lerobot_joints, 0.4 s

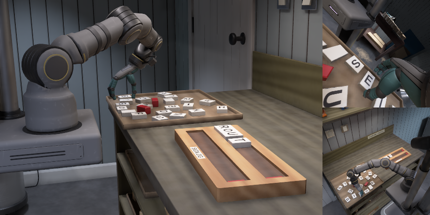R joints -25 66 51 59 -13 87 -116, 300 393 48, 0 0 -100, -100 3 0, 54, tips 12 6 105, 18 73 105, 3 73 105. Torso joints 519. Base. Camera 93 -1165 369, 21 95 -23, 98 -22 -3
{"j1.pos": -24.6, "j2.pos": 66.3, "j3.pos": 50.7, "j4.pos": 59.4, "j5.pos": -12.9, "j6.pos": 87.5, "j7.pos": -115.5, "grip.pos": 67, "thumb_x.pos": 12.3, "thumb_y.pos": 5.9, "thumb_z.pos": 104.6, "index_x.pos": 17.8, "index_y.pos": 72.6, "index_z.pos": 104.9, "middle_x.pos": 3.3, "middle_y.pos": 72.7, "middle_z.pos": 105.2, "t1.pos": 518.7, "forward.pos": 0.0, "left.pos": 0.0, "turn_left.pos": 0.0}

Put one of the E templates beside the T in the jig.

{"j1.pos": -24.7, "j2.pos": 67.8, "j3.pos": 50.0, "j4.pos": 59.9, "j5.pos": -13.6, "j6.pos": 85.9, "j7.pos": -116.5, "grip.pos": 67, "thumb_x.pos": 12.4, "thumb_y.pos": 5.7, "thumb_z.pos": 104.6, "index_x.pos": 17.8, "index_y.pos": 72.8, "index_z.pos": 104.9, "middle_x.pos": 3.4, "middle_y.pos": 72.3, "middle_z.pos": 105.2, "t1.pos": 518.7, "forward.pos": 0.0, "left.pos": 0.0, "turn_left.pos": 0.0}
